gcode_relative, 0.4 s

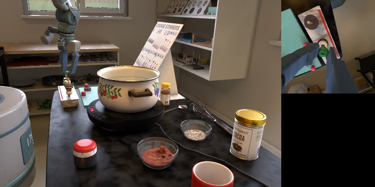R 285 423 133, -12 9 -99, -80 58 15, 23. Base. Camera 284 -710 397, 29 90 -32, 95 -30 2

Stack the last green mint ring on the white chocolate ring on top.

G91 G1 X-0.5 Y0.9 Z-24.1 A0.0 B0.0 C0.0 S19.1
